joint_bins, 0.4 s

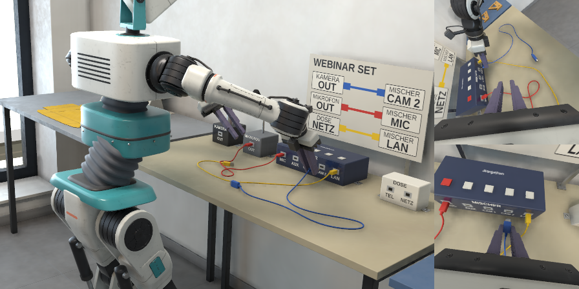R joints 59 58 -73 101 -132 63 52, 576 -318 47, 51 -3 -86, -5 -100 0, 20. L joints 53 25 -58 102 -108 64 -52, 465 -77 140, 12 -72 -69, -88 24 -41, 20. Torso joints 355. Base. Camera -942 -1388 641, 68 68 -27, 72 -70 4

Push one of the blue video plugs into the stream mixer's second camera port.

129 124 129 122 129 128 125 0 128 128 128 128 128 128 128 39 128 128 128 128
